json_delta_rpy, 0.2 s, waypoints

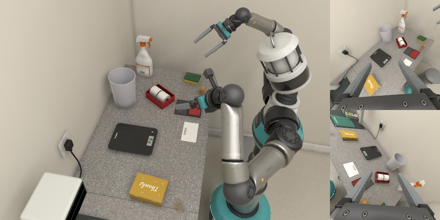R 359 -298 374, 71 39 -59, 68 -61 41, 75. L 367 126 427, 57 -46 -68, -68 -73 -9, 80. Camera 314 850 1152, 13 -67 -73, -98 -19 1

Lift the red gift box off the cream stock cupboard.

{"right": {"position": {"x": 37.5, "y": -1.9, "z": 8.6}, "rotation": {"roll": 2.8, "pitch": -0.8, "yaw": -7.5}, "grip": 0.88}, "left": {"position": {"x": 0.4, "y": -0.1, "z": -0.3}}}
